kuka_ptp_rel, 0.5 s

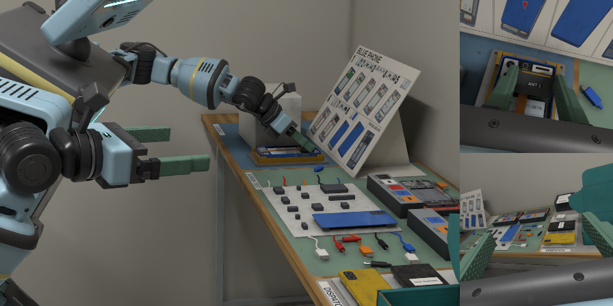R joints 15 48 67 138 -73 63 -5, 373 -396 297, 85 53 -7, 52 -85 -8, 110. L joints 120 80 -100 97 -128 39 50, 613 546 43, 74 16 -66, 22 -98 0, 45. Torso joints 339. Base. Camera 471 -1390 585, -3 96 -28, 100 3 1

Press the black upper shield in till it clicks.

L: PTP_REL {A1 0.29, A2 0.07, A3 0.25, A4 0.20, A5 0.35, A6 0.66, A7 -0.50}
L: GRIP(59.9)
